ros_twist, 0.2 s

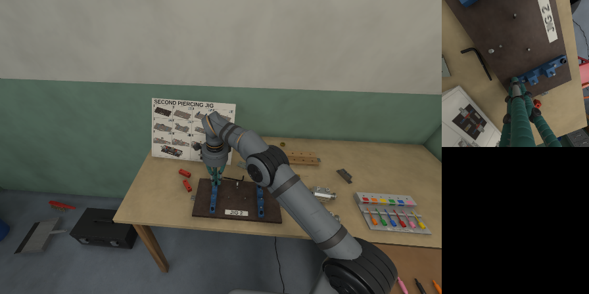R 556 246 47, -1 0 -100, -96 -27 1, 13. Base. Camera 24 176 714, 75 7 -66, 9 -100 0

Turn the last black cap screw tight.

twist: {linear: {x: 0.000, y: 0.000, z: 0.000}, angular: {x: 0.00, y: 0.00, z: 0.01}}
gripper: {position: 0.027}
cmd_vel: {linear: {x: 0.000, y: 0.000}, angular: {z: 0.00}}
